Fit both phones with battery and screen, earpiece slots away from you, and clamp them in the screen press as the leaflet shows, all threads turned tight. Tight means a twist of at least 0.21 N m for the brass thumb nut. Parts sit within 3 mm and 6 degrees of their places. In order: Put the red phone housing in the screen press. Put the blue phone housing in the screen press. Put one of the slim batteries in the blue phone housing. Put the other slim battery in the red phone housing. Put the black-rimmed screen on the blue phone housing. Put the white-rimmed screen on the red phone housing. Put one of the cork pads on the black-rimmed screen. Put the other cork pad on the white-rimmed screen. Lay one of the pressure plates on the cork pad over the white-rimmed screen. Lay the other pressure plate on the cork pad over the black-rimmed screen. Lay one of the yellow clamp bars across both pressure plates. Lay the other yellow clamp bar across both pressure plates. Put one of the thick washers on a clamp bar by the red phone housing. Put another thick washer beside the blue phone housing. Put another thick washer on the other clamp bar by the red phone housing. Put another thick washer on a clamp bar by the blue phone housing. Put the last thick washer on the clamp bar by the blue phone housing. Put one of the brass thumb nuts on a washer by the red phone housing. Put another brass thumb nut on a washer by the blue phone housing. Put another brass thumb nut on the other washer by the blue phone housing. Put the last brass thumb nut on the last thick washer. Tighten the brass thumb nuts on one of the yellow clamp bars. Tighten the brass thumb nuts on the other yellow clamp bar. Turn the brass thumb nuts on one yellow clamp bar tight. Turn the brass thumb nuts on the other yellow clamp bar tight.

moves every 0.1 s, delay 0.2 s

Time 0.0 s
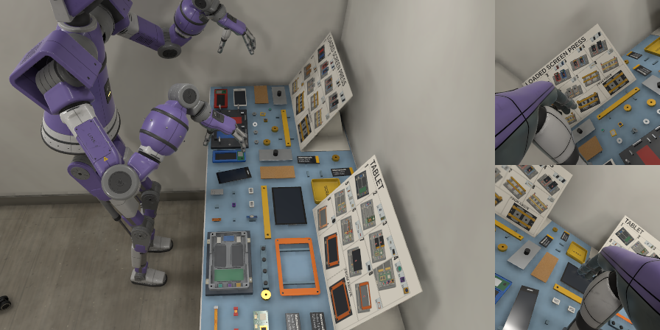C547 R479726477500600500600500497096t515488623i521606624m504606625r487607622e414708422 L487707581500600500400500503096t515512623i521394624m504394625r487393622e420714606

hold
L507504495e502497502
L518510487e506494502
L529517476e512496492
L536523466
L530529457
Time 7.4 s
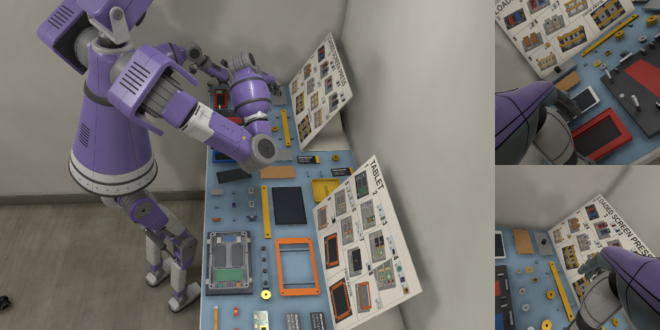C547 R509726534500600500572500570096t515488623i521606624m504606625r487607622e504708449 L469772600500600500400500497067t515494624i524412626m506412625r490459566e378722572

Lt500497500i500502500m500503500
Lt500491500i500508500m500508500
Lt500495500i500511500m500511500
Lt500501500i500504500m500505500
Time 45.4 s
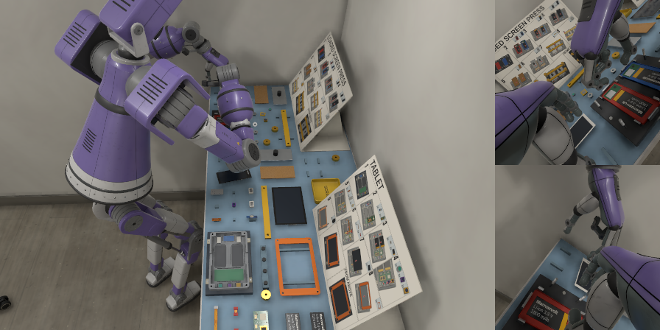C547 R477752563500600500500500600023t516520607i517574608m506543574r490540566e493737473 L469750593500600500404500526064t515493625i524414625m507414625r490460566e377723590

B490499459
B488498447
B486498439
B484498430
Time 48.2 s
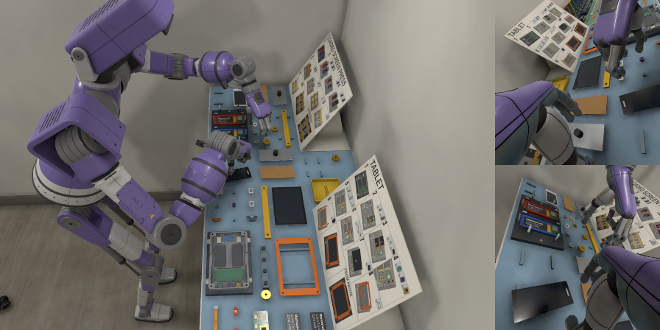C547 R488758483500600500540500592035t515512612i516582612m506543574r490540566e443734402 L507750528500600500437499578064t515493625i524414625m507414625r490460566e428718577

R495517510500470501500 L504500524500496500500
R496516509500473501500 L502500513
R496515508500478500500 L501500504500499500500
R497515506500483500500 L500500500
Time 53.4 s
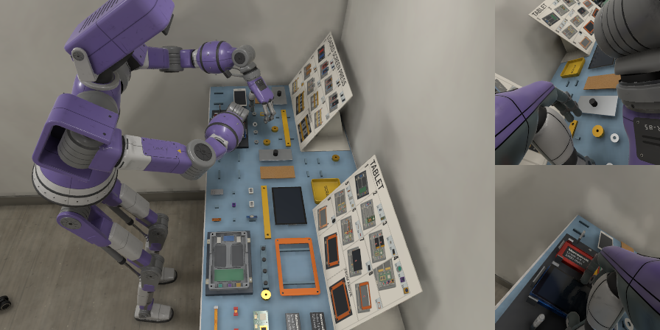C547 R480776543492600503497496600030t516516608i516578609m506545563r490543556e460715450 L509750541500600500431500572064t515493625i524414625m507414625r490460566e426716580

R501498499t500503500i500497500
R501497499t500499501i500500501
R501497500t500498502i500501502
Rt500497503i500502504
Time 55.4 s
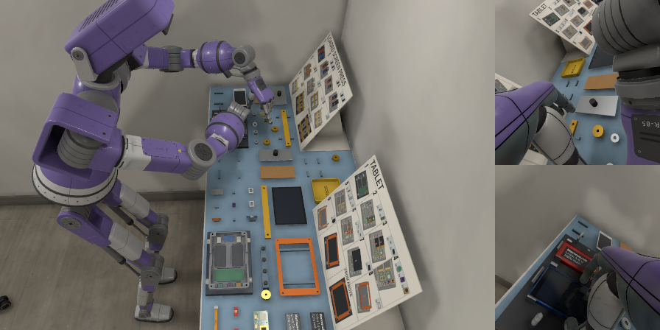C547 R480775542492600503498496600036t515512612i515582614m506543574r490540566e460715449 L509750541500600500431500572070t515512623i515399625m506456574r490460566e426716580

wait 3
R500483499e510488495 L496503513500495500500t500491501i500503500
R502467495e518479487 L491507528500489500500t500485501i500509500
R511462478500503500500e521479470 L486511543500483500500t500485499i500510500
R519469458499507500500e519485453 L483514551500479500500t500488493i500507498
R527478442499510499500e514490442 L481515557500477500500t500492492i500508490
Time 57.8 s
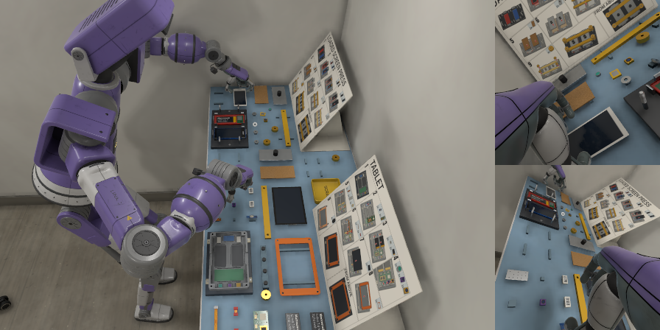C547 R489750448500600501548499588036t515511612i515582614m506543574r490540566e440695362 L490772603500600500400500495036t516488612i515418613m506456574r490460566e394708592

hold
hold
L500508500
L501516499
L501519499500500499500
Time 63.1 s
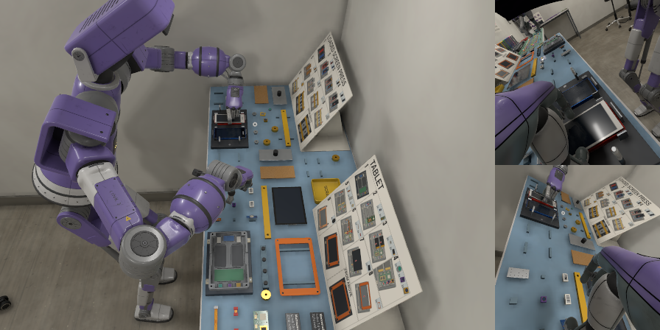C547 R489750447499600501548500588036t515511612i515582614m506543574r490540566e440695362 L479775564489599494496505600031t516484609i515422610m506455563r490457556e417718583

Lt500502502i500499502
Lt500502502i500498503
Lt500503503i500497502m500501504r500501503
Lt499503502m500501506r500502506
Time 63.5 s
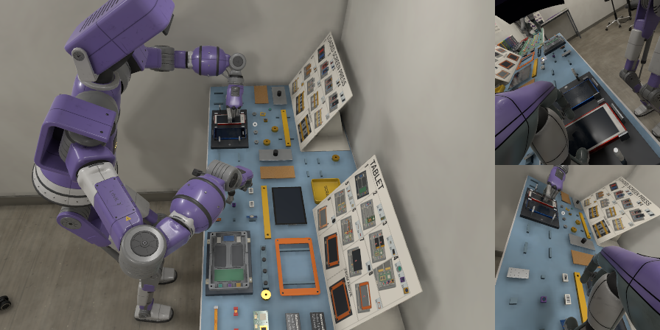C547 R489750447499600501548500588036t515511612i515582614m506543574r490540566e440695362 L480774564489599494496505600033t516486610i515420612m506455563r490457556e417717583

L500497500m500500506r500503507
L499484500501500497500m500500506r500501506
L499471500503500494500i500499500m500501505r500500504
L498467500504500492500m500501504
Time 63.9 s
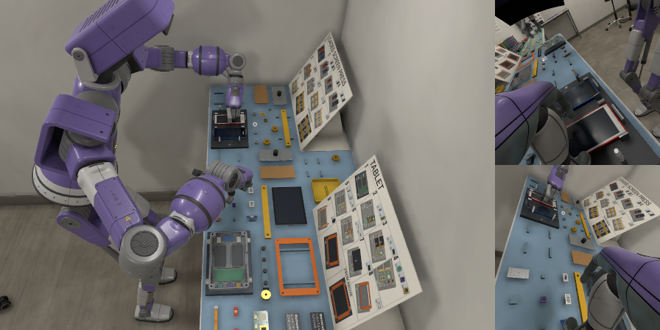C547 R489750447499600501548500588036t515511612i515582614m506543574r490540566e440695362 L480772564490599495496505600036t515488612i515419613m506456570r490460563e416716584

L498473499504500493500
L499485499502500496500m500500501
L500494500r500501501
hold
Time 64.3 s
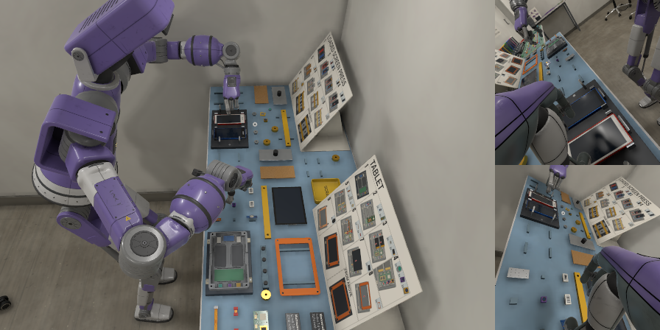C547 R489750447499600501548500588036t515511612i515582614m506543574r490540566e440695362 L479761564500600500496500600036t515488612i515418613m506457574r490459565e410711589

hold
hold
hold
Lt500501501i500499502m500500501
Lt501505506i501493508m500499512
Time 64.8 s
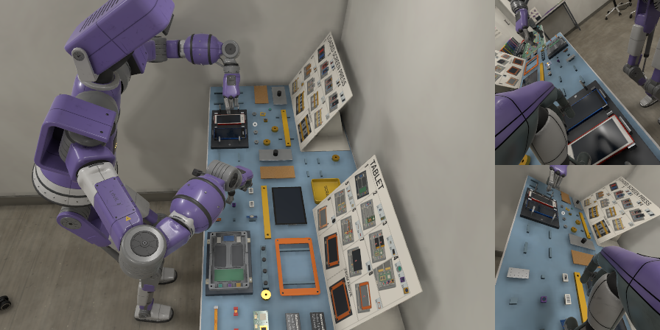C547 R489750447499600501548500588036t515511612i515582614m506543574r490540566e440695362 L479761564500600500497500600036t515488612i515418613m506457574r490460566e410711589

Lt501513510i503485511m499487534
Lt500519509i504481508m499456547
Lt500517504i506486503m501443536
Li506494500m501452515
Lt500504500i504498500m501475502
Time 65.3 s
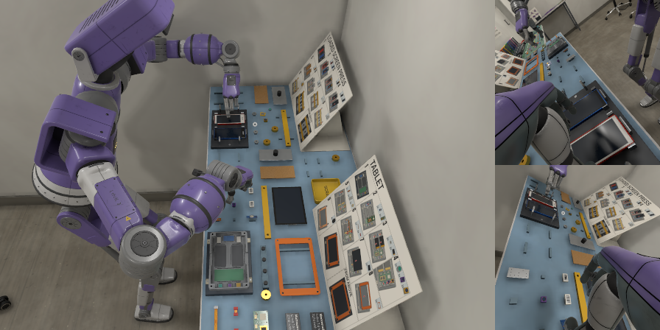C547 R489750447499600501548500588036t515511612i515582614m506543574r490540566e440695362 L479761564500600500497500600076t516505623i519398625m505431619r490460566e410711589

Lt499502500
hold
hold
L516502501t500490502i500505501m500505500
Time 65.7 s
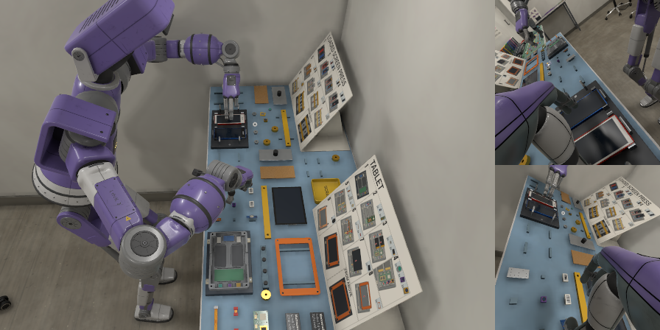C547 R489750447499600501548500588036t515511612i515582614m506543574r490540566e440695362 L479761564500600500497500600096t515512623i524395624m506394626r490460566e410711589

L534504499t500488502i500511501m500511500
L551506489t500489501i500511500m500511500
L557507477t500490500m500511500
L551505460t500495500i500503500m500505500
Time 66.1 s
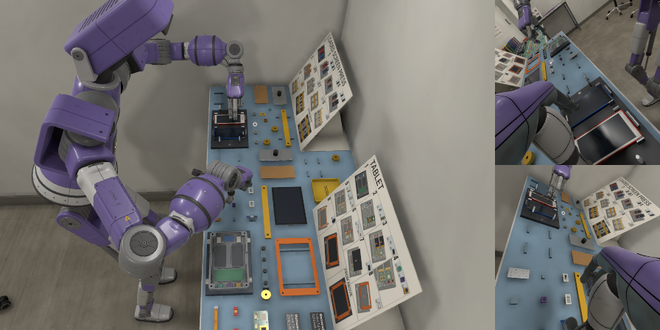C547 R489750447499600500548500588036t515511612i515582614m506543574r490540566e440695362 L488762564500600499496501600084t515502625i523405627m506402626r490460566e422715583

L541503446t500496500i500499500r500500499
L531503437t500500499i500502500m500502500r500499500
L526503434t500498499m500504499
L524503433t500499500i500503500
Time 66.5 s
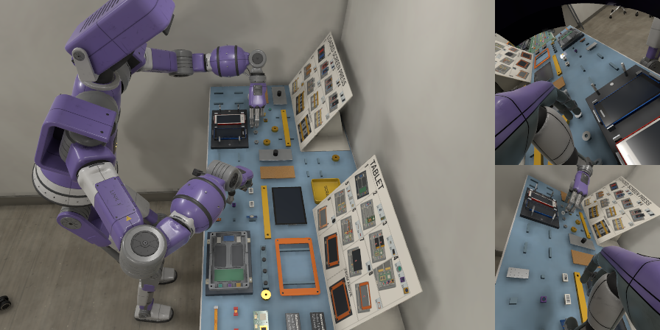C547 R489750447499600500548500588036t515511612i515582614m506543574r490540566e440695362 L507764547499600499497501600072t515495625i523408626m506409626r490460566e440718569

L524502432500499499500t500496500i500501500m500501500
L523502433t500489500i500504500m500504500r500500498
L521502437t500499500i500499500m500501500r500501500
L519503442t500503500i500501500
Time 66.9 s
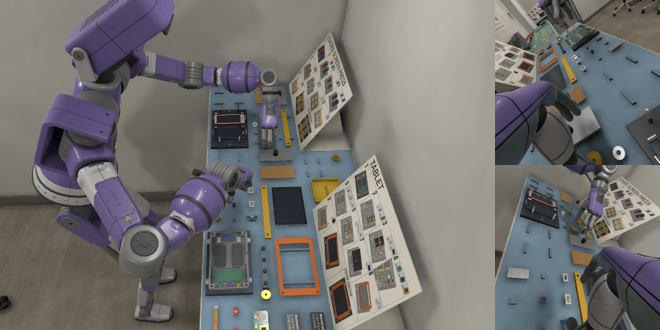C547 R489750447499600500548500588036t515511612i515582614m506543574r490540566e440695362 L517766519499600500496500600066t515492624i523411626m506412625r490459566e450720554

L516504452r500500501
L512508466500500499500
L507511479
L503508491
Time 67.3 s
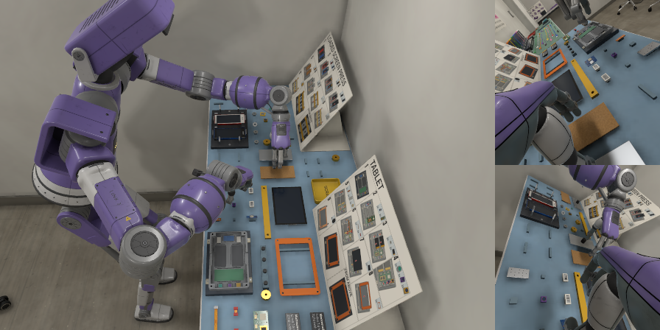C547 R489750447499600500548500588036t515511612i515582614m506543574r490540566e440695362 L524767497499600500496500600065t515493624i523412626m506413625r490460566e458719540

hold
hold
hold
L500510500
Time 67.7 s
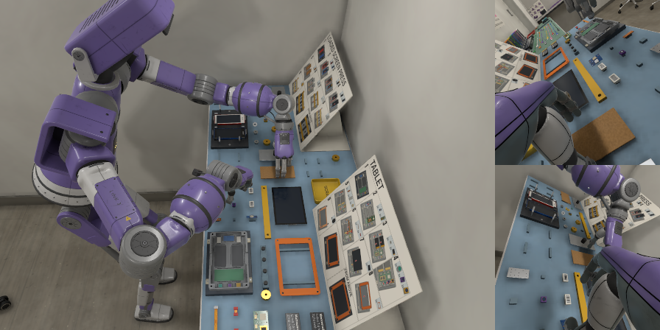C547 R489750447499600501548500588036t515511612i515582614m506543574r490540566e440695362 L526770494500600500496500600065t515493624i523413626m506413625r490460566e458719538

L499518500500501500500
L498521499
L499515500
L500509500
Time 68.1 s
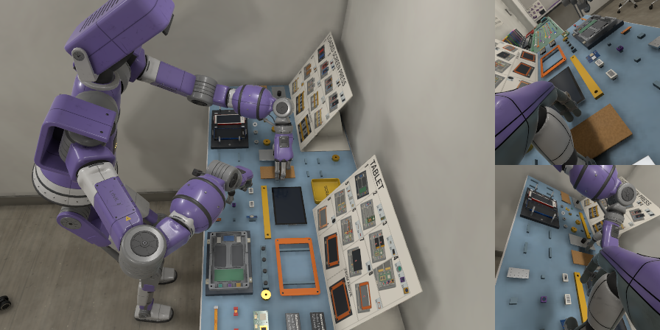C547 R489750447499600501548500588036t515511612i515582614m506543574r490540566e440695362 L525775493500600500497500600065t515493624i523413626m506413625r490460566e458720536

L500503500t500497500i500502500m500503500
Lt500495500i500507500m500505501
L499501500t500495500i500510500
Lt500495500i500504500m500505500
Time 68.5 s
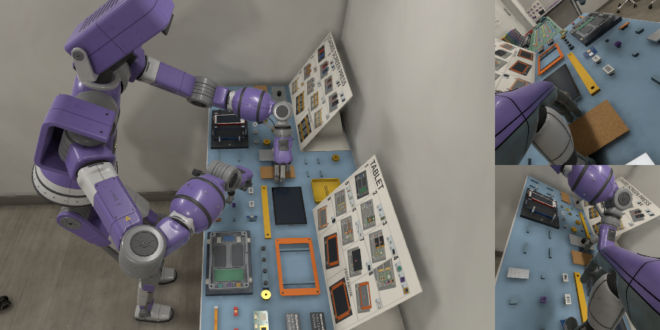C547 R489750447499600501548500588036t515511612i515582614m506543574r490540566e440695362 L525777493500600500497500600061t515491624i523414626m506415625r490460566e458720535

Lt500501500m500505500
hold
Lt500501500m500505500
Lt500496500i500502500m500502500
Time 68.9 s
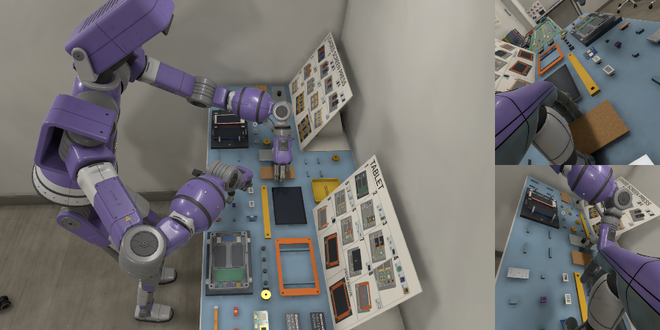C547 R489750447499600501548500588036t515511612i515582614m506543574r490540566e440695362 L525777493500600499497501600057t515490624i523418626m506418625r490460566e458720535

Lt501492500i500504500m500503500r500500498
L500500502t501487499i500506499m500505499r500500497
L500491501m500506499r500500497
L499479502i499507499m500508498r500500497
L494464507t500489499m500507499r500500497e497495521
L487458515r500500497
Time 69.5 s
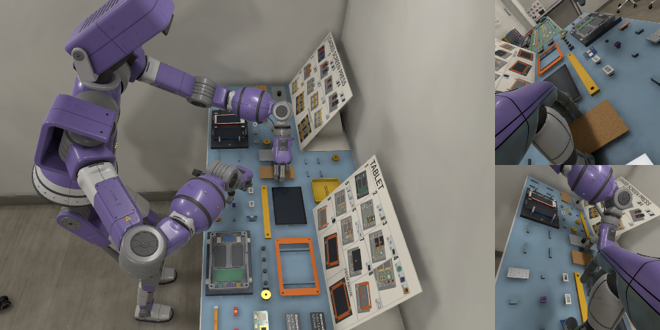C547 R489750447499600501548500588036t515511612i515582614m506543574r490540566e440695362 L525775493500600500497500600054t515488624i524419625m506419625r490460563e458720537

L474468529t500488499r500499497
L462485542499499501500
L455496550i500506500r500499497
L454499551
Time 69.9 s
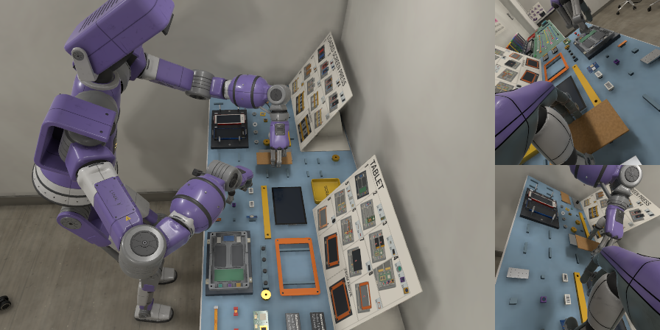C547 R489750447499600501548500588036t515511612i515582614m506543574r490540566e440695362 L518761501501600500497500600054t515488624i523419625m506419625r490459559e450722552

L454501550
L454501551r500499499
L455501550500499501500
L457502548
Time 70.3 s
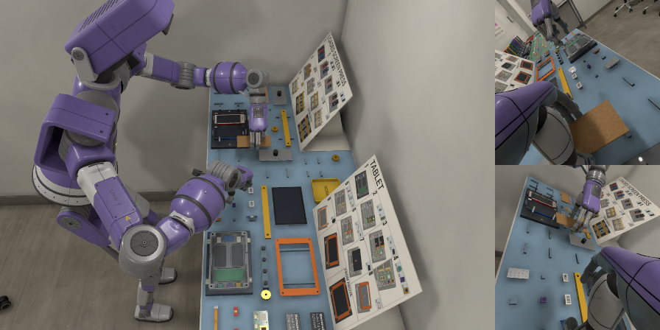C547 R489750447499600501548500588036t515511612i515582614m506543574r490540566e440695362 L499760522501600500496500600054t515488624i524420625m506419625r490458557e431723571

L462510541
L472517531
L484522517
L493520508500500500500
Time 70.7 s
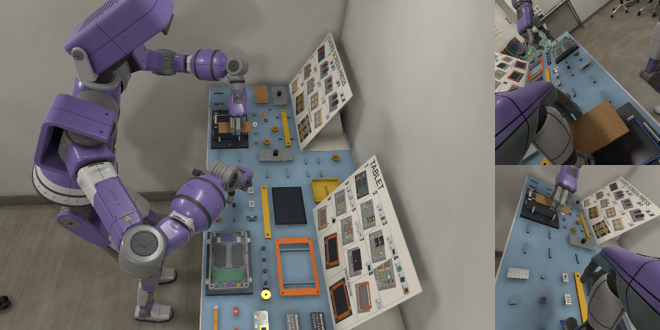C547 R489750448499600501548500588036t515511612i515582614m506543574r490540566e440695362 L483763540501600500495500600054t515488624i524420625m506419625r490457556e414719583

L498513502
hold
hold
hold
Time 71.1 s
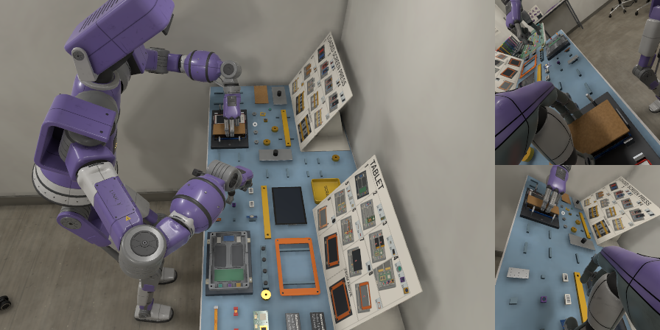C547 R489750447499600501548500588036t515511612i515582614m506543574r490540566e440695362 L480769543501600499495501600054t515488624i524420625m506419625r490457556e411720583

L501505499
L501510498500500501500
L501512499
L500510500t500491499i500505499m500505499
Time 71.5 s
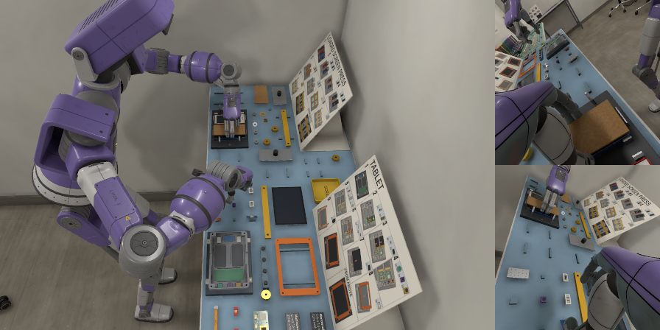C547 R489750447499600501548500588036t515511612i515582614m506543574r490540566e440695362 L481771543500600499495501600054t515488624i524420625m506419625r490457556e412721582

L500506500t500497500i500502500m500502500
Lt500501500i500499500m500499500
Lt500501500i500498500m500498500
Lt500502500i500498500m500498500
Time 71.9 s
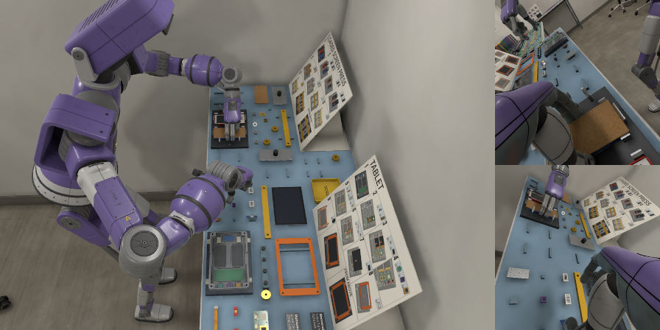C547 R489750447499600501548500588036t515511612i515582614m506543574r490540566e440695362 L481774543500600499495500600056t515489624i524419625m506418625r490457556e412721582

Lt500502500i500497500m500497500
Lt500504500i500497500m500496500
Lm500496500
Lt500502500m500496500
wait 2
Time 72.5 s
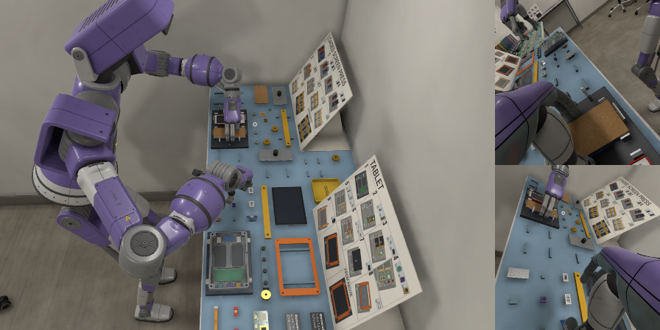C547 R489750447499600501548500588036t515511612i515582614m506543574r490540566e440695362 L481774543500600500495500600064t515493624i524415625m506414625r490457556e412721582

hold
L500485501t500499500m500500501
L500470505500498500500
L500468523500488500500m500501500r500501503
L498480542499476500500r500502506
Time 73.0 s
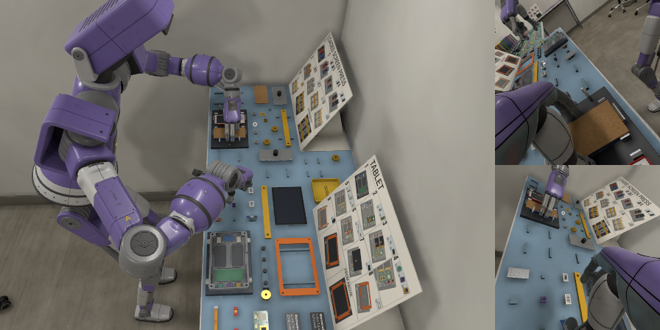C547 R489750447499600501548500588036t515511612i515582614m506543574r490540566e440695362 L481770543500600500495500600064t515493624i524415625m506412626r490457556e412719583

L498491556499469500500m500501500r500502507
L500497557500468500500m500501500r500501505
L506500555501467500500r500500504
L513500553501467500500
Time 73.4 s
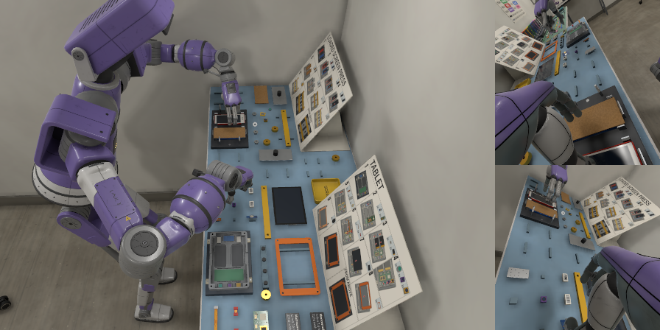C547 R489750448499600501548500588036t515511612i515582614m506543574r490540566e440695362 L480763560500600499463501593063t515493624i524415625m506414625r490459563e400710591

L522501549500467500500
L529501545500468500500
L537501543501467500500
L540500540501468500500
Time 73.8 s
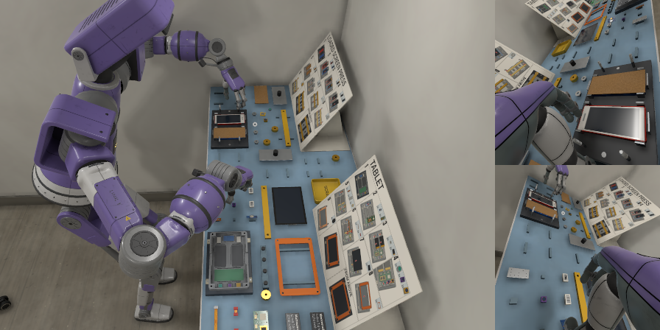C547 R489750447499600501548500588036t515511612i515582614m506543574r490540566e440695362 L487763581500600499424501565063t515493624i524415625m506414625r490459566e399709592

L542500540501468500500
L541501539501468500500
L537505534501471500500
L530511527501477500500
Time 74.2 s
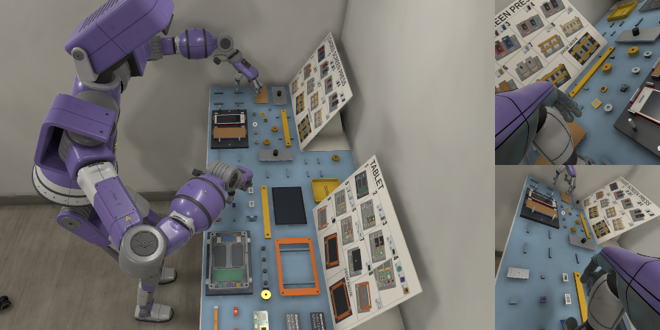C547 R489750447499600501548500588036t515511612i515582614m506543574r490540566e440695362 L502763598500600499403500526063t515493624i524415625m506414625r490459566e411711589

L520517517502486500500
L511518507502493500500
L504513501
L502505500
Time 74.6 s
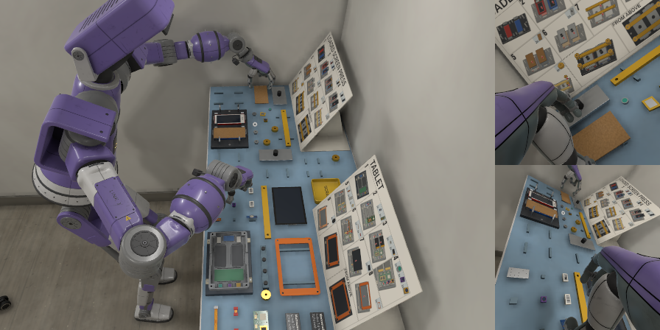C547 R489750447499600500548500588036t515511612i515582614m506543574r490540566e440695362 L512768608499600499400499498063t515493624i524415625m506414625r490459566e420714584

hold
hold
L501509499
L501516499
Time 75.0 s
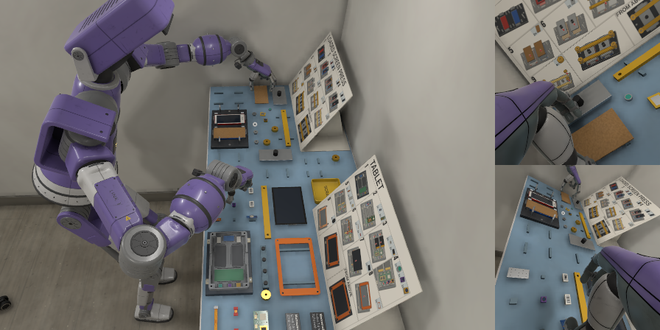C547 R489750447499600501548500588036t515511612i515582614m506543574r490540566e440695362 L513770608500600500400500497063t515493624i524415625m506414625r490459566e420714584

L501519499
L500514500
L500509499
Lt500497500i500503500m500502500
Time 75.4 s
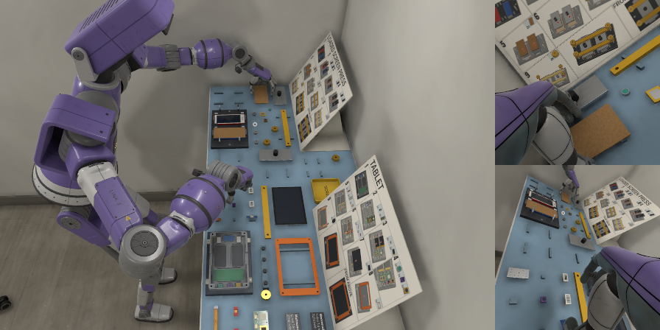C547 R489750447499600501548500588036t515511612i515582614m506543574r490540566e440695362 L514776608500600500400500497062t515493624i524415625m506417625r490459566e422716582

L500503499500500500500t500495500i500505500m500504500
Li500505500m500504500
Lt501500500i500505500m500500501
L500502500t501497500i500501500m501500500
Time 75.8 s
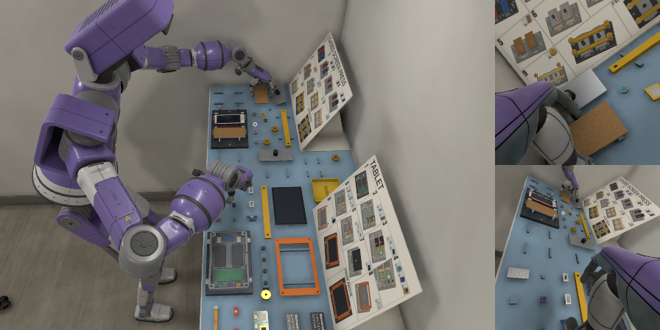C547 R489750447499600501548500588036t515511612i515582614m506543574r490540566e440695362 L513777608501600500400501496056t514491624i524419625m506420625r490459566e422717582

Lt501492500i500502500m500502500r500500499
Lt500487499i499503500m500504499r500500497
Lt500487499
Lt500486499i499505499m500506499r500500497
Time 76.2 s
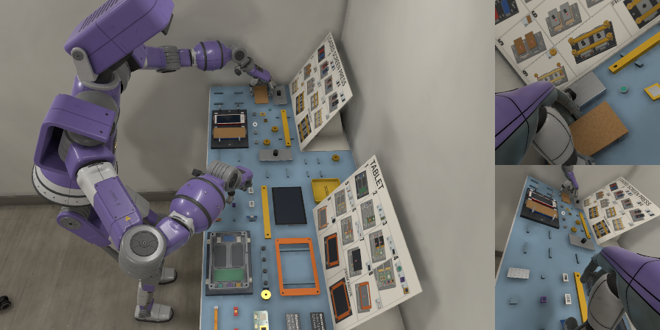C547 R489750447499600501548500588036t515511612i515582614m506543574r490540566e440695362 L513777608501600500400501496055t515490624i524420625m506421625r490459565e422717582

L500500500i500506499r500500497
L500490500
L500477499500501501500r500499497
L499457496500504500500
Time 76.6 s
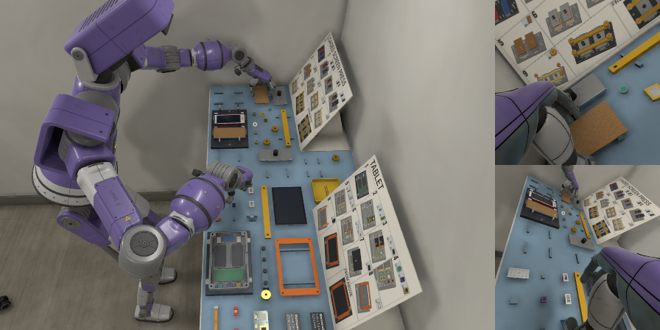C547 R489750447499600501548500588036t515511612i515582614m506543574r490540566e440695362 L513776608500600500400500497054t515489624i524421625m506421625r490459561e421717582

L496447489500508500500
L491458476500518500500r500499497
L486480464499528501500
L484494457499533501500
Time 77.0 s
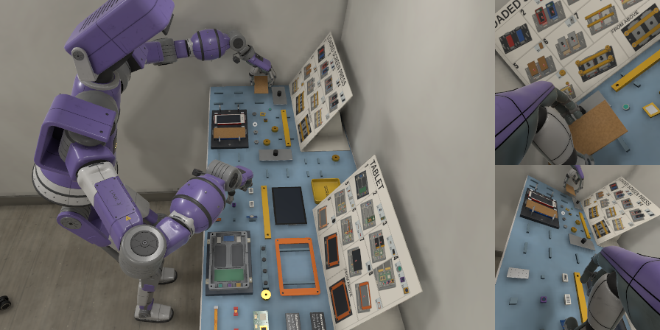C547 R489750447499600501548500588036t515511612i515582614m506543574r490540566e440695362 L512758603501600501400501509054t515489624i524421625m506421625r490458558e417710587

L483498456499534500500
L483500456498534500500
L483500456498534500500
L483501456499534501500
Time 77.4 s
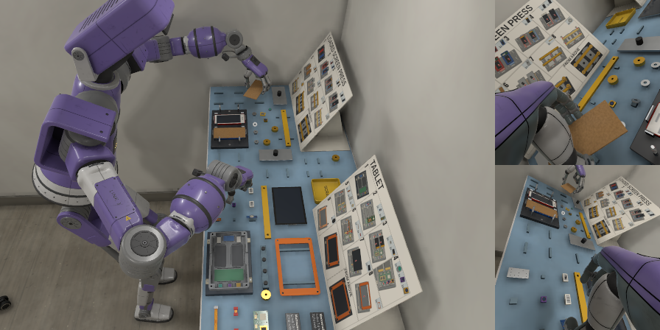C547 R489750447499600501548500588036t515511612i515582614m506543574r490540566e440695362 L505756586501600500415500552054t515489624i524421625m506421625r490457556e414711588

L482501458499534501500
L478500464499534501500
L472500470498535500500
L465501480498534500500
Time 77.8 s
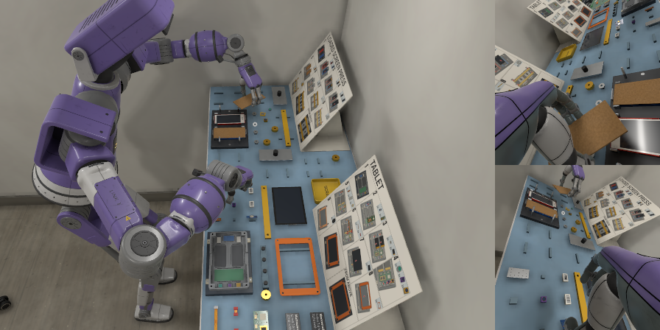C547 R489750447499600501548500588036t515511612i515582614m506543574r490540566e440695362 L498757569500600500448500585054t515489624i524421625m506421625r490457556e416712587

L461504489499533501500
L466516496499527501500
L473528498499520501500
L484531499499511501500
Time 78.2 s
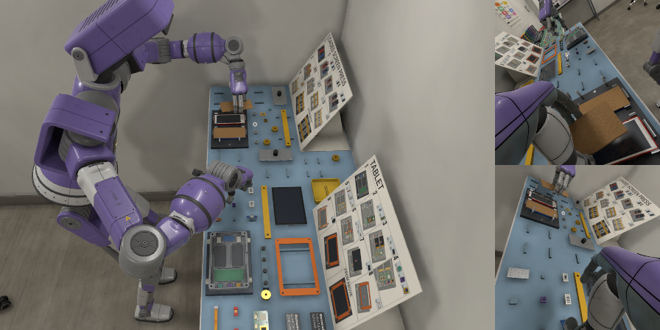C547 R489750447499600501548500588036t515511612i515582614m506543574r490540566e440695362 L484759564500600499490501599054t515489624i524421625m506421625r490457556e413712588

L493525500
L499514500500501500500
hold
hold
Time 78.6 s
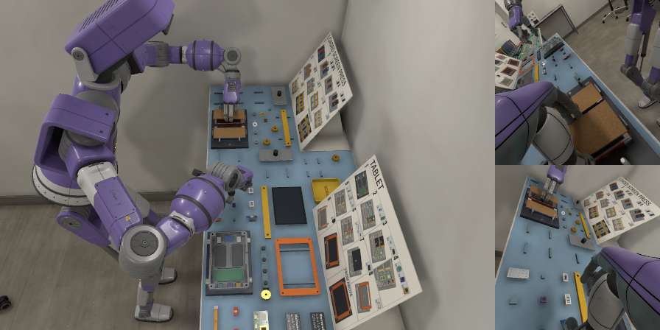C547 R489750447499600501548500588036t515511612i515582614m506543574r490540566e440695362 L479769563499600498500502600054t515489624i524421625m506421625r490457556e412715586

L500500500
L500501500
L500505501e499498501
L500509501500499499500
L500510501
L499510499t500490499i500504500m500505499
